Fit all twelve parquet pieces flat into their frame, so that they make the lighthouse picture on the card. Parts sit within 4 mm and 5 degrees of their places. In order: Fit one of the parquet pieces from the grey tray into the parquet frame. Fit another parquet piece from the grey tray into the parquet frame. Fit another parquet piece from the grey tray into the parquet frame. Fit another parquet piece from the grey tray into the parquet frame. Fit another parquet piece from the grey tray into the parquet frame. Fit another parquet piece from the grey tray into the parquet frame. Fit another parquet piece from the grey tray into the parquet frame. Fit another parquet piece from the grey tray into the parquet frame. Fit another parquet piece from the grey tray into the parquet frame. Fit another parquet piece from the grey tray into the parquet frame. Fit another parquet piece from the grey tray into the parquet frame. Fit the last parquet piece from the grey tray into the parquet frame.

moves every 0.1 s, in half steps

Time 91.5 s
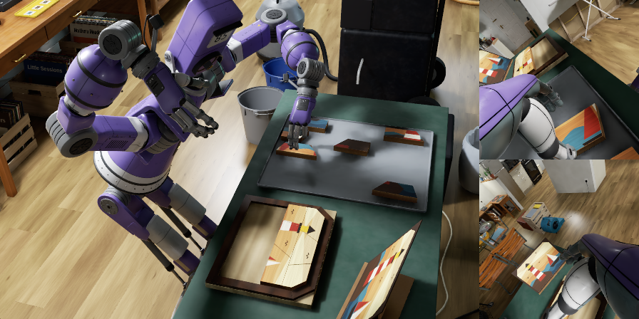C536 R476662522575558532513535407097t515488623i521606624m504606625r487607622e394688540 L534772647499600498532502595066t515494624i524413626m506413625r490460566e521715738

hold
hold
hold
hold
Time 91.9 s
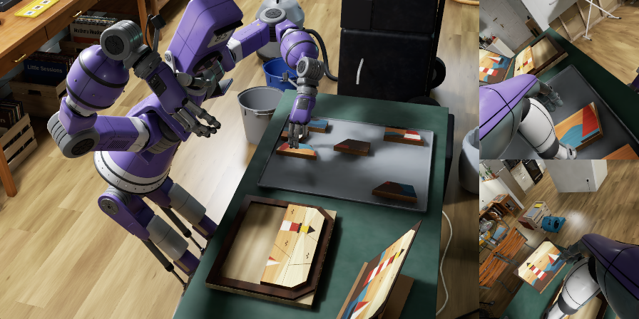C536 R476662522575557532513535407097t515488623i521606624m504606625r487607622e395688540 L534772647499600498532502595066t515494624i524413626m506413625r490460566e521715739

hold
hold
L500500500
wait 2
L500514500
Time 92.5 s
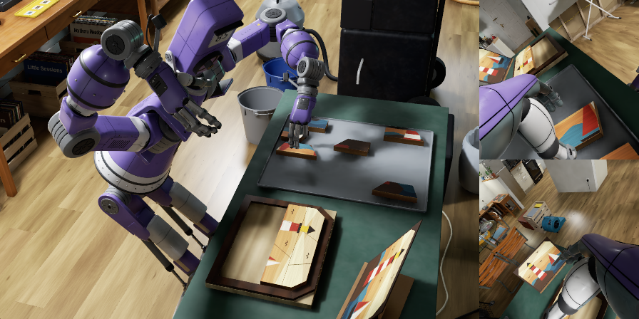C536 R477662522575557532513535407097t515488623i521606624m504606625r487607622e395688540 L534772647499600498532502595066t515494624i524413626m506413625r490460566e521715739

L499530498t500496500i500502500m500503500
L499538498t500494500i500504500m500505500
L502534499t500494500i500504500m500505500
L503526501t500495500i500505500m500505500
